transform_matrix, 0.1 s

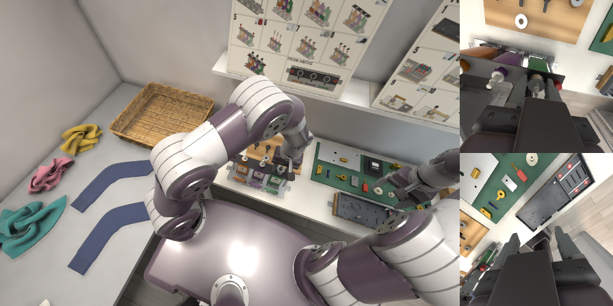R 376 -394 215, 0 1 -100, -53 -85 -1, 74. L 376 -49 153, 1 0 -100, 5 -100 0, 39. Base. Camera 5 22 820, 47 19 -86, 36 -93 0
right matrix: 0.845 -0.534 0.003 0.376 -0.534 -0.845 0.007 -0.394 -0.001 -0.008 -1.000 0.215; gripper: 0.074
left matrix: 0.999 0.046 0.010 0.376 0.046 -0.999 0.002 -0.049 0.010 -0.001 -1.000 0.153; gripper: 0.039
base: 0.000 0.000 0.000

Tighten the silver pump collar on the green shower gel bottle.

left matrix: 0.939 0.344 0.008 0.375 0.344 -0.939 0.006 -0.049 0.009 -0.003 -1.000 0.152; gripper: 0.000
